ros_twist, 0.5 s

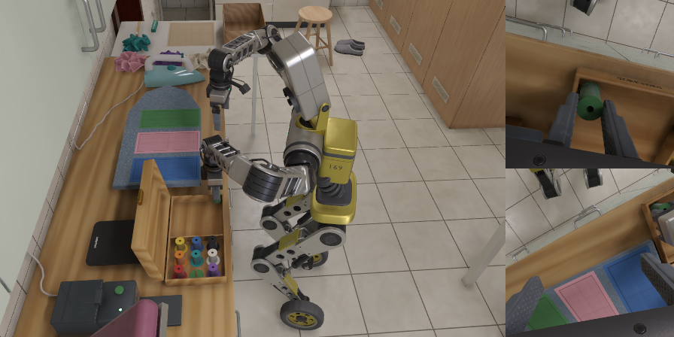R 336 59 260, 0 0 -100, 0 100 0, 110. L 321 231 69, 0 0 -100, -26 97 0, 27. Base. Camera 51 1153 1128, 11 -70 -70, -98 -18 3

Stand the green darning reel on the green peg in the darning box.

right_twist: {linear: {x: 0.000, y: 0.000, z: 0.000}, angular: {x: 0.00, y: 0.00, z: 0.00}}
right_gripper: {position: 0.110}
left_twist: {linear: {x: -0.001, y: 0.079, z: 0.062}, angular: {x: 0.00, y: 0.00, z: 0.00}}
left_gripper: {position: 0.021}
cmd_vel: {linear: {x: 0.000, y: 0.000}, angular: {z: 0.000}}
